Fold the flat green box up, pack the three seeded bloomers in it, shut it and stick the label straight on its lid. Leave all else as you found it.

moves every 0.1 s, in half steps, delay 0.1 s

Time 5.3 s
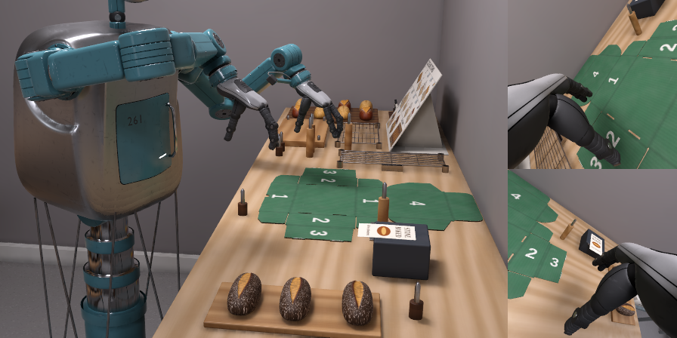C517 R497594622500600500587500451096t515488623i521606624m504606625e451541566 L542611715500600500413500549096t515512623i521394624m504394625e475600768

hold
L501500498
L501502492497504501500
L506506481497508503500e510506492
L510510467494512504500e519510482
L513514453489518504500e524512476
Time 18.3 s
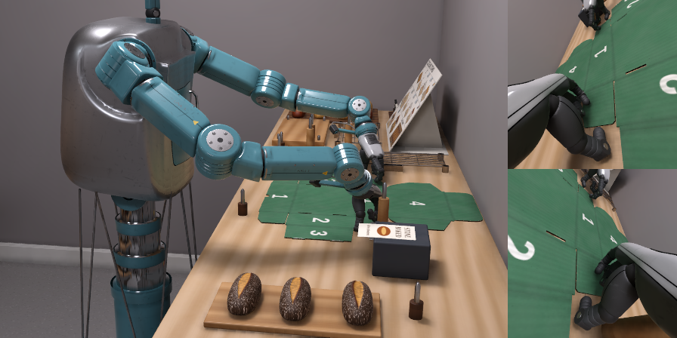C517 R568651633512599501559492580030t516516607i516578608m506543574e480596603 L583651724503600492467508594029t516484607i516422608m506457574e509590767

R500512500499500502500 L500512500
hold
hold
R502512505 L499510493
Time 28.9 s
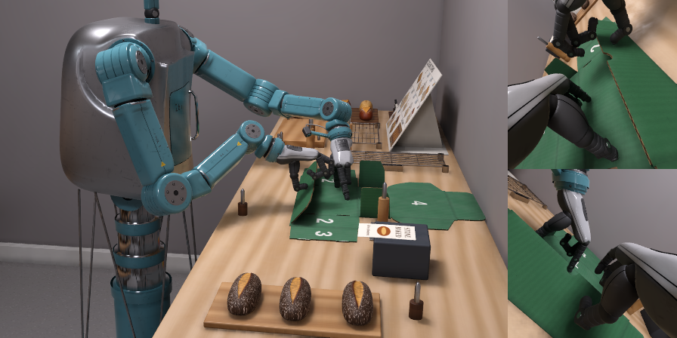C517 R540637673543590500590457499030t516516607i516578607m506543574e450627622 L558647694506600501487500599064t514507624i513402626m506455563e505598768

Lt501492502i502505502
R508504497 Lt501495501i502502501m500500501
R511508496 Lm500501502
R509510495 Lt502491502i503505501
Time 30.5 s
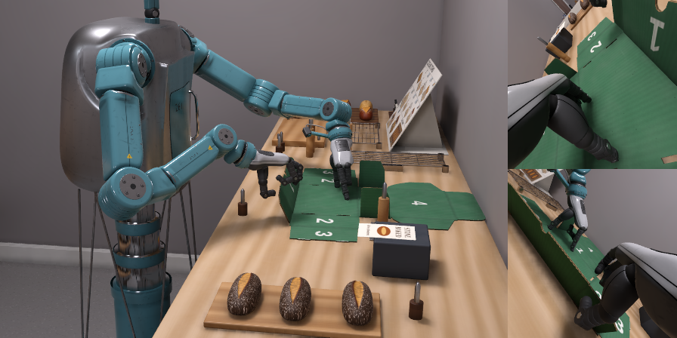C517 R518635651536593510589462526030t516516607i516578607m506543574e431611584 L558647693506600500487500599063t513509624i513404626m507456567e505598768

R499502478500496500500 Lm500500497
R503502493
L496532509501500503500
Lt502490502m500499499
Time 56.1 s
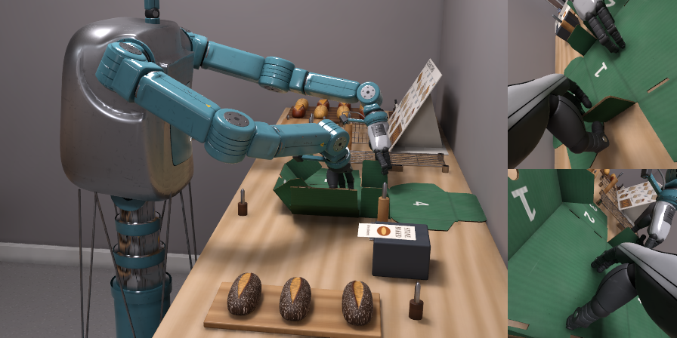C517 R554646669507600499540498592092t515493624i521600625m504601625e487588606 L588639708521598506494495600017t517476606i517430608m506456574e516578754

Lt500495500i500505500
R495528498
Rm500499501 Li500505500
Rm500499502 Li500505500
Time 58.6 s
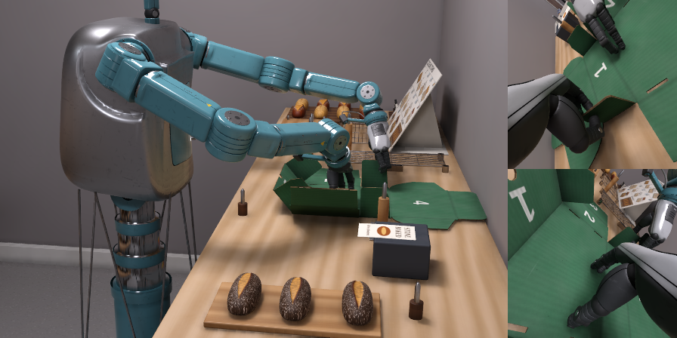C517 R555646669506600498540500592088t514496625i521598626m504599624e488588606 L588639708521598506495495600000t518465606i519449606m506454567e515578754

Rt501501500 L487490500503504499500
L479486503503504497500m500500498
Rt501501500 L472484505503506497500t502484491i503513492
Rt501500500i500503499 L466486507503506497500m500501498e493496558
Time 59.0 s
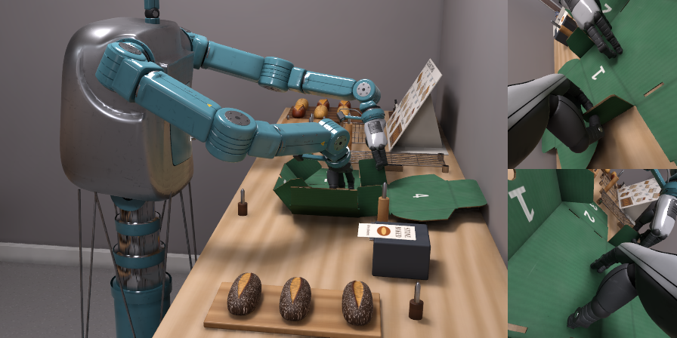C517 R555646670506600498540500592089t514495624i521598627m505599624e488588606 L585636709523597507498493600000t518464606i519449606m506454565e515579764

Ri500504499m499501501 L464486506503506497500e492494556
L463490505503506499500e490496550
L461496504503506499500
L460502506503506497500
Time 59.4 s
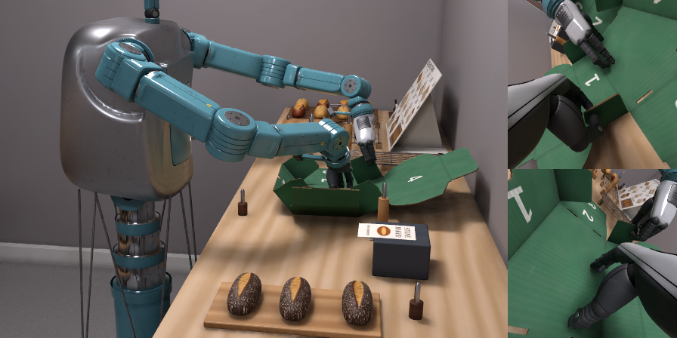C517 R554646670506600498539500592089t513495624i522599626m506600624e488588606 L577633710526596508502491600000t518463606i519448607m506455563e513578775

L462510507503506497500
Rt502499500 L462516507503506499500
L462524507503506499500
L464530508504506500500
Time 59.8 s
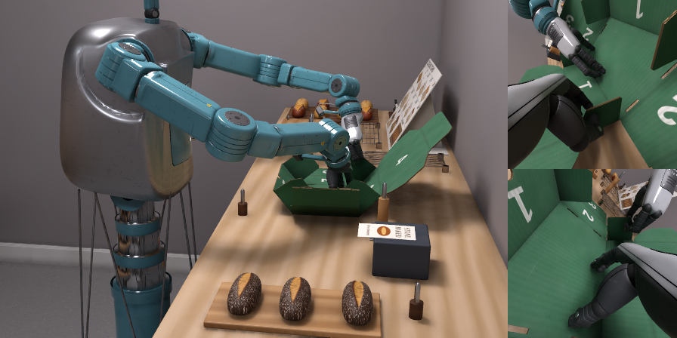C517 R554646670506600498539500592089t513495624i521599626m505600624e488588607 L569634710530595508506490599000t518462606i519448607m506455563e510579782

L468534507504506500500
L471540506504506500500
L474542508505506498500
L481538507
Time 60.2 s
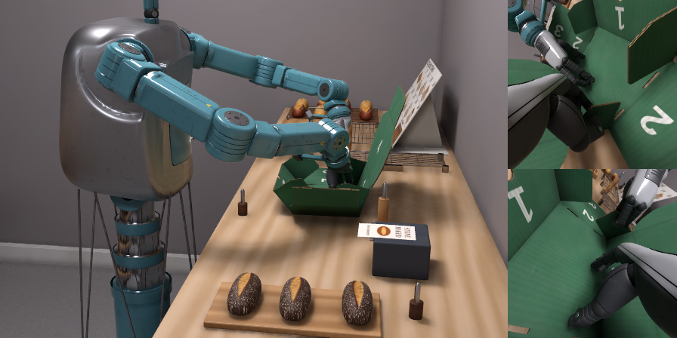C517 R554647670506600498540500592090t513495624i521600626m505600624e488588607 L562638711532594508510488599000t519463605i519449606m506455563e508581786

L491532505503504499500
L500524504
hold
hold
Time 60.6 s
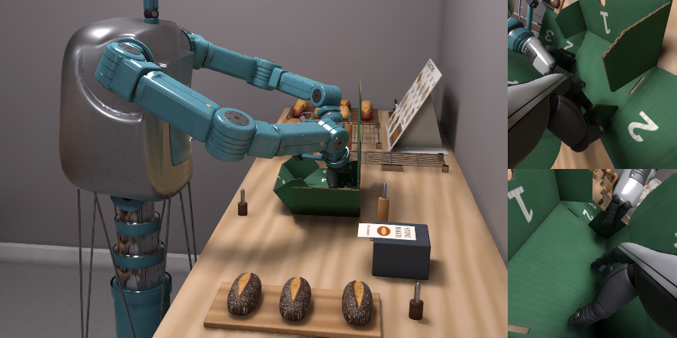C517 R554647670506600498540500592090t513495624i521600626m505600624e488588607 L559640711534594508513487598000t519463606i519449606m506455563e507582787

R497500492t503502501i500501500m499496502 L507518503
R497464492495502506500t503512502i500494501m499493501
R497424497503504503500t502523502i500486503m500488501
R494400499513506501500t501529500i499482502m500489500 L502518505
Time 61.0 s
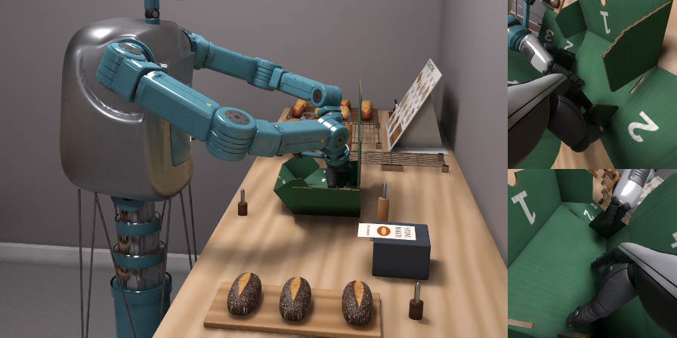C517 R553641669504600496540502592079t515502626i521596627m504595625e488585603 L560640711533594508513487598000t519463605i520449605m506455563e507582787

R487400500517508501500t500492498i500505498m500499500e491462461
R483408503515510500500t499488498i500506497m500497500
R470438513512524497500t499492498i501502497m500495500
R460472521510538493500t500499499i500493499m500495500
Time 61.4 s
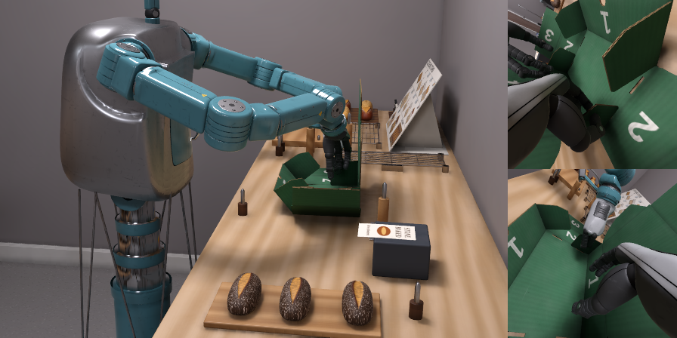C517 R550621669505600507547492588070t515506625i521593626m504589625e485578595 L560640711534594508513487598000t519463605i520449605m506455563e507582786

R451490530509546491500t500504500i500491500m500496500
R450498532507544490500t500503500i500495500
R469500519505528494500t500508500i500496500m500497500
Rt500500499i500499500m500499500
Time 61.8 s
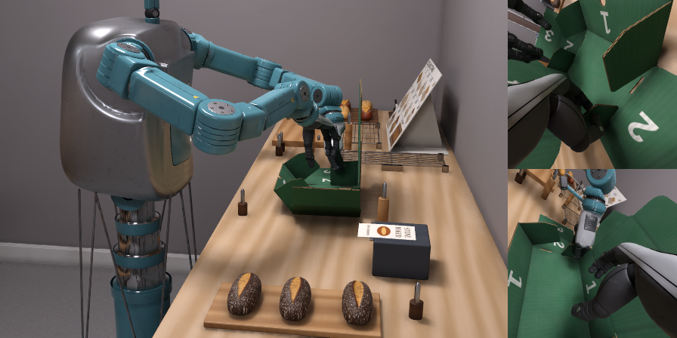C517 R539618675515598509570483569059t515509624i521584625m504584625e480582591 L560640711534594508513487598000t519463605i520449605m506455563e507582786

Rt500499500
R502502501500500500500t500498500 L502502501500500500500
hold
hold
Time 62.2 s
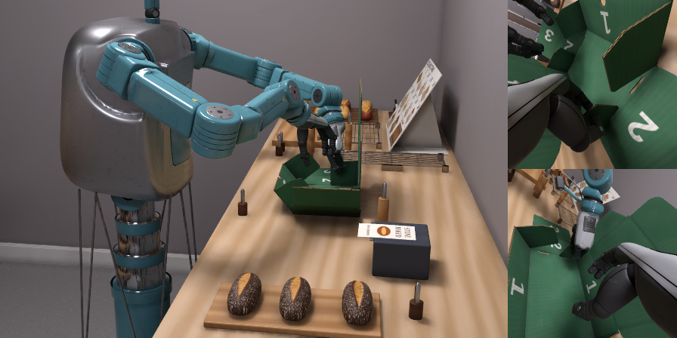C517 R539618675516598510572482567058t515510624i521583626m504583625e480582591 L560640711534594508513487598000t519463606i519449606m506455563e507582787

hold
L502506501
R499502502500502500500
R471502515502524496500 L501512503
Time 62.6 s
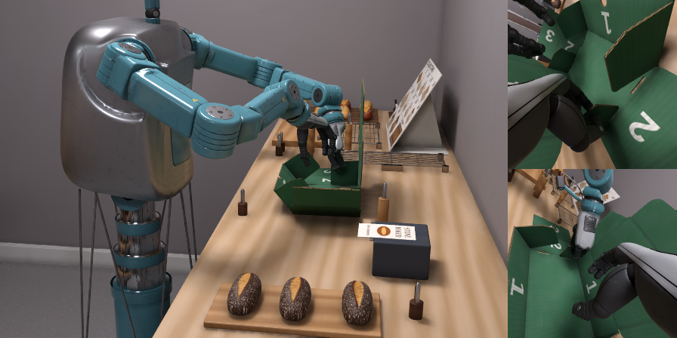C517 R539618675516598509572482567058t515510624i521583626m504583625e480582591 L560640711534594508513487598000t519463606i519449606m506455563e507582787

R436502535507550490500 L503520503501500503500
R418498544512564483500 L502524505503500503500
R425496539514562484500
R439502532510552487500
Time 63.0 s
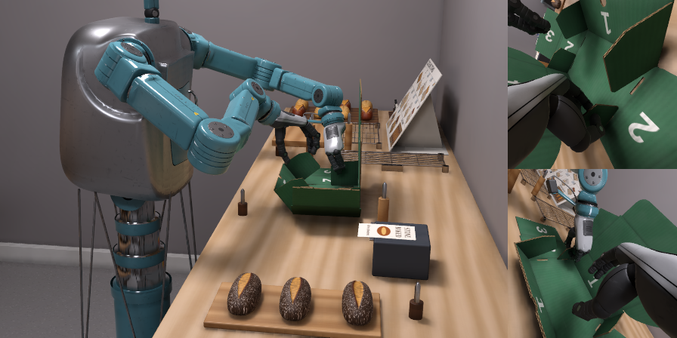C517 R524618683528596508590471532058t515510624i521583626m504583625e479595600 L560640711533594508513487598000t519464605i520449605m506455563e507582786

R454526523507536490500
R468552516504522491500e481544533
R487578509502506490500e471534502 L502522505
R503586503501496492500e467524485
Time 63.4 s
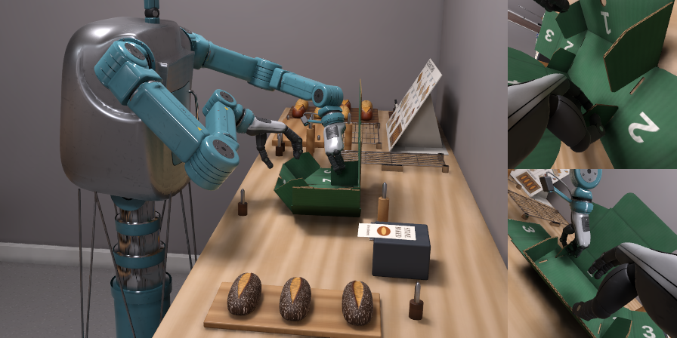C517 R517627687537593506592463514058t515510624i521583626m504583625e475605607 L560640711533594508513487598000t519464605i520449605m506455563e507582786

R523560497501496494500
R537526495
R535500496
R530488496500502504500
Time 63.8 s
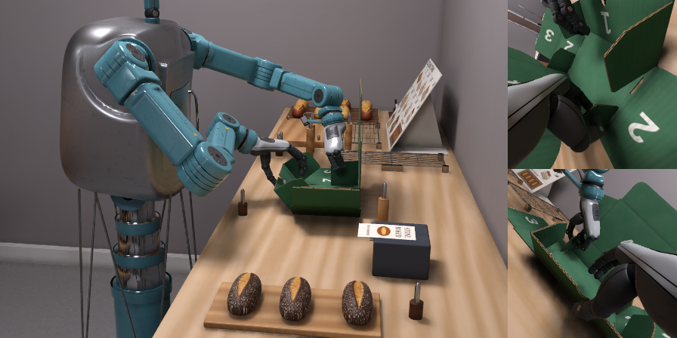C517 R523634686540592507590460516058t515510624i521583626m504583625e473606605 L560640711533594508513487598000t519464605i520449605m506455563e507582786

R528484495499504506500
R528484495499504506500 L502522505502500501500
R530488496499504506500 L501522507501500494500
R530492496498504504500 L501522507500500487500
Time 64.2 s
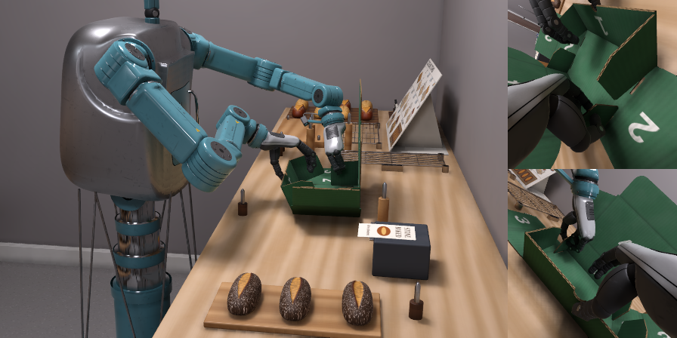C517 R528631685535593506592464513059t515509624i521583626m504583625e476604607 L560640711535593508513487598000t519464605i520449605m506455563e507583787

R525494498498504504500e515486505 L501522507498502481500
R518496499 L501522507496502476500
Rt499502500 L501522507495502473500
L502522505495502473500
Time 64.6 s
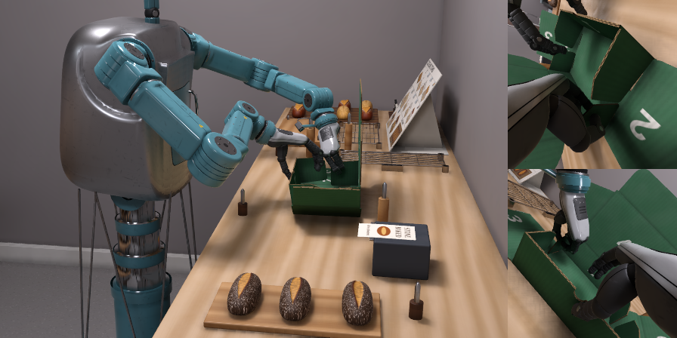C517 R532630684534594504593466512059t515509624i521583626m504583625e479602607 L560640711551586504512488599000t519464605i520449605m506455563e503584792

L500520504496502474500
Rt500503500 L500520504496502474500
L500520504495504473500
R503502499t500504500 L502518505495504473500
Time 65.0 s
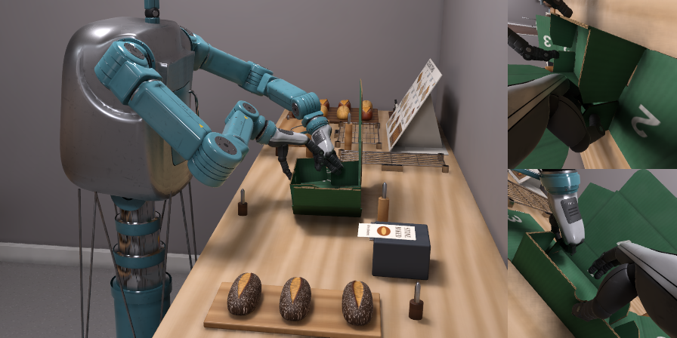C517 R532630685534594505593466512059t515509624i521583626m504583625e479602607 L561640711567574500512490599000t519464605i519449606m506455563e498588796

L500518504494502475500
L500516504495502473500
L500516504495502473500
L500516504496502474500
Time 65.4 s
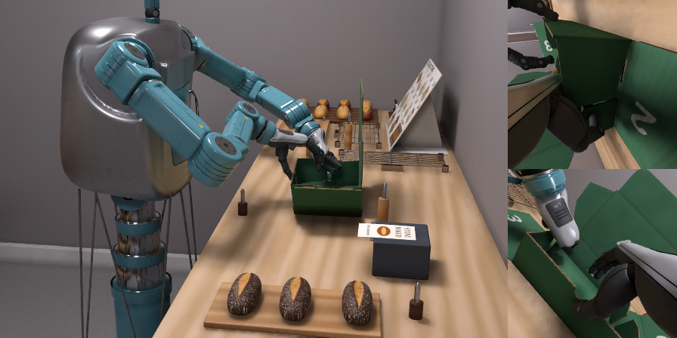C517 R532630684534594505593466512058t515510624i521583626m504583625e478602607 L561640711580559495512492599000t519463606i519449606m506455563e492595798

L500516504497502479500
L501514503498502486500
L501514503499500493500
hold
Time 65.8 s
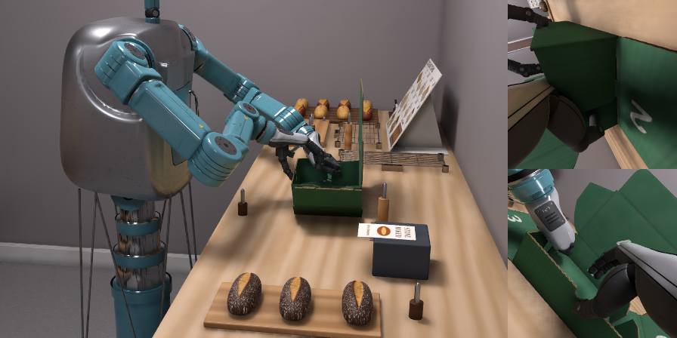C517 R532630684534594504593466512057t515511624i521583626m504583625e478602607 L561640711586551493512493599000t519464606i519449607m506454563e488599799

R502500501
hold
hold
Rt501501500
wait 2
R495462496498486504500
R493426486496470505500
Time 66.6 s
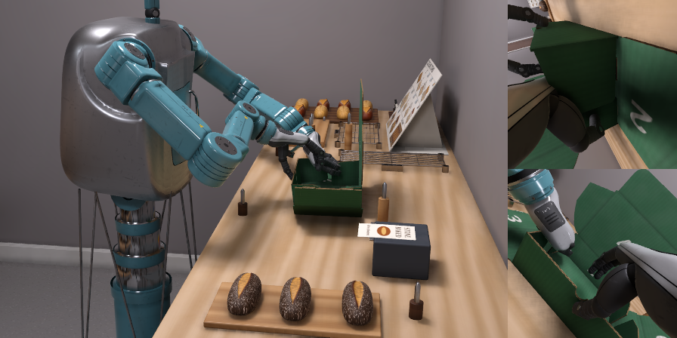C517 R531627684533594505593466516057t516511624i521583626m504583625e479600606 L561640711586551493512493599000t519464606i519449607m506454563e488599799

R502426461495460506500t500499500
R515448439494458508500
R526472419495460506500e464426405
R532490411497464507500
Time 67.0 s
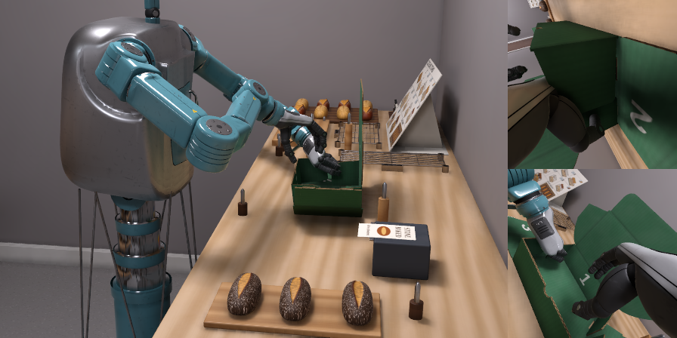C517 R533615673527596510585472544057t516511624i521583626m504583625e476586588 L561640711586551493512493599000t519464606i519450607m506454563e488598799

R535498408497464507500
R536498411498464505500
R534498410496466505500
R529498408495466506500
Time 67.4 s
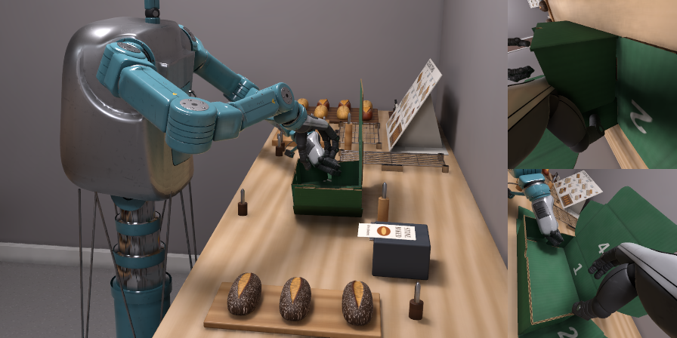C517 R540615653520597513572477565057t516511624i521583626m504583625e467573576 L561640711586551493512493599000t519464606i519450607m506454563e488598799

R519500405495464506500
R510500406498464505500
R501500406498464505500
R496502408495462506500
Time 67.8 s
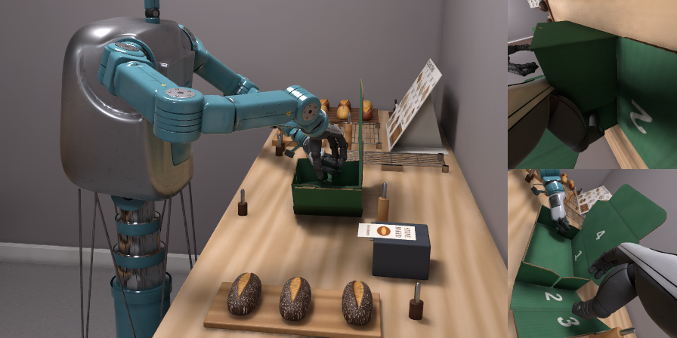C517 R543614633512598514555481582057t516511624i521583626m504583625e463570572 L561640711586551493512493599000t519464606i519450607m506454563e488599799

R493502409495462506500
R493500413496464505500
R496500428496470505500
R497502448497480503500
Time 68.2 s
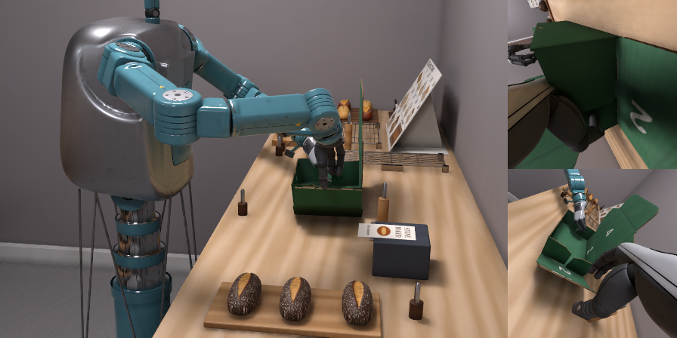C517 R541614614505599514533485593058t516511624i521583626m504583625e464570573 L561640711586551493512493599000t519464606i519450607m506454563e488599799

R499502473497488503500
hold
hold
hold
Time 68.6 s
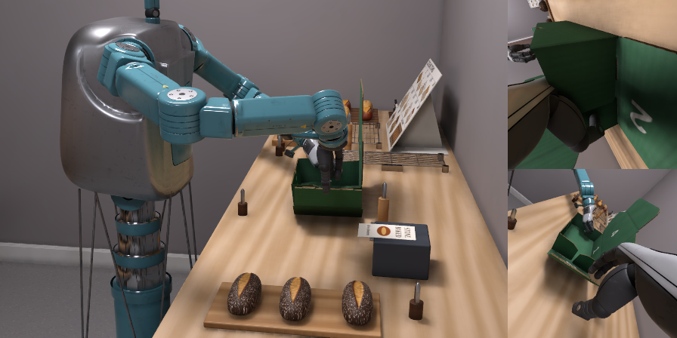C517 R541614611504599513528486595058t516511624i521583626m504583625e466570574 L561640711586551493512493599000t519464606i519450607m506454563e488599799

R496516494507502499500
R490534489515502496500
R489554491520500494500
R493562501521500492500e487532500
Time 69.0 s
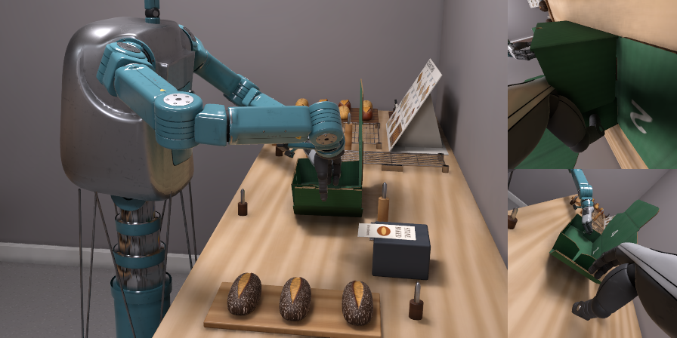C517 R539621609506597522528477593058t516511624i521583626m504583625e463575573 L561640711586551493512493599000t519464606i519450607m506454563e488599799

R496554523521498492500
R497536540520494494500
R498520554518492495500
R496512562515492496500m500502500
